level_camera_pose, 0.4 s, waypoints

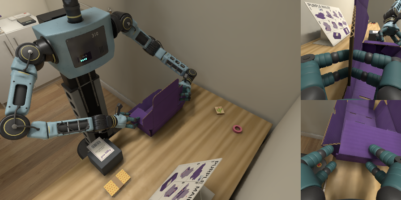R -100 797 655, 60 57 56, 78 -24 -58, 61, tips 19 -38 125, 19 40 127, -19 37 125, -19 -38 127. L 153 737 752, -42 3 -91, -91 1 42, 0, tips 19 7 106, 19 -6 107, -19 -7 108, -19 6 107. Base. Camera 865, 0 70 71, 100 0 0
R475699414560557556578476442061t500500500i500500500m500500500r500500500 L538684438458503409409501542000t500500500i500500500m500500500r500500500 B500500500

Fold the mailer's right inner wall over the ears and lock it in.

R477700413563556554576470443018t500516491i500474490m500477488r500523490 L538685438458503409409501542000t500492493i500510494m500512491r500486484
